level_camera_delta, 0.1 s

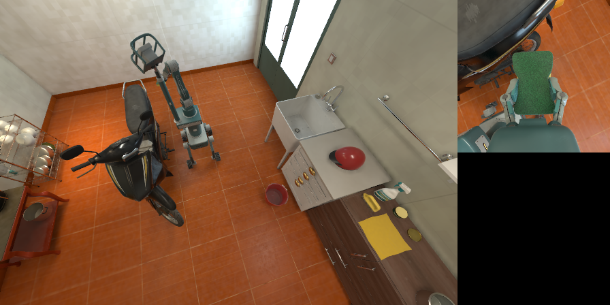R -809 1305 1645, -62 78 7, 12 0 99, 46. Base. Camera 1493, 0 88 47, 100 0 0

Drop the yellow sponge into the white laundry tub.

R545495530500510498498 B500500500
